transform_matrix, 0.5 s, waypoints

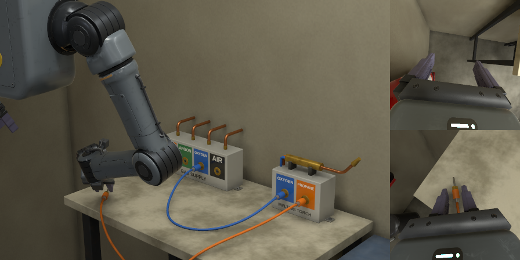R 352 46 886, 60 35 -72, 51 -86 1, 32. L 418 551 984, 45 -20 -87, -25 -97 9, 94. Base. Camera -1042 -1231 1674, 79 53 -31, 55 -83 -2
right matrix: 0.618 0.507 0.601 0.352 0.369 -0.862 0.348 0.046 0.695 0.007 -0.719 0.886; gripper: 0.032
left matrix: 0.857 -0.246 0.454 0.418 -0.172 -0.965 -0.198 0.551 0.487 0.092 -0.869 0.984; gripper: 0.094
base: 0.000 0.000 0.000

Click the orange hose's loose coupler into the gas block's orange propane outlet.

right matrix: 0.622 0.504 0.600 0.360 0.365 -0.864 0.347 0.051 0.693 0.003 -0.721 0.857
left matrix: 0.857 -0.246 0.454 0.418 -0.172 -0.965 -0.199 0.551 0.487 0.092 -0.869 0.984
